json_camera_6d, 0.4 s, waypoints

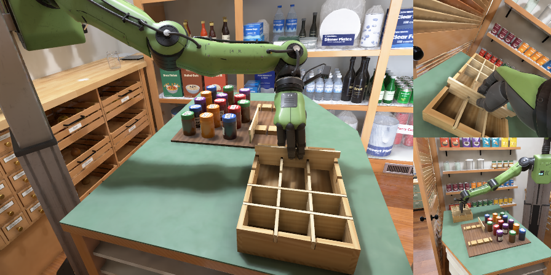R 205 34 586, 14 91 38, -32 41 -86, 0, tips 15 39 124, 25 53 126, 6 53 125, -10 41 58. Base. Camera 1293, -8 -88 -46
{"arm": {"position": [0.205, 0.034, 0.586], "rotation": [0.938, 0.001, -0.346, -0.317, 0.405, -0.858], "gripper": 0.000, "thumb": [0.015, 0.039, 0.124], "index": [0.025, 0.053, 0.126], "middle": [0.006, 0.053, 0.125], "ring": [-0.010, 0.041, 0.058]}, "base": [0.000, 0.000, 0.000]}

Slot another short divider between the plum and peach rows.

{"arm": {"position": [0.205, 0.038, 0.589], "rotation": [0.938, 0.001, -0.346, -0.317, 0.404, -0.858], "gripper": 0.000, "thumb": [0.019, 0.058, 0.116], "index": [0.021, 0.042, 0.121], "middle": [0.005, 0.044, 0.120], "ring": [-0.010, 0.041, 0.059]}, "base": [0.000, 0.000, 0.000]}
